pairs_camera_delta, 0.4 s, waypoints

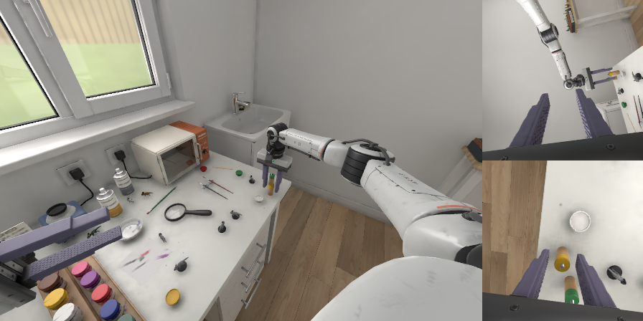R 131 114 782, 0 83 56, -83 -31 46, 46. L -230 113 306, 82 -32 47, -5 79 62, 46. Base. Head -35 34. Camera 578, 0 -83 -56

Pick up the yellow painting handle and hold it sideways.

R: position x=+0 y=+0 z=+0 rotation rx=+0.0 ry=+0.3 rz=+0.2 grip=-40 | base forward=+0 left=+0 turn_left=+0.0
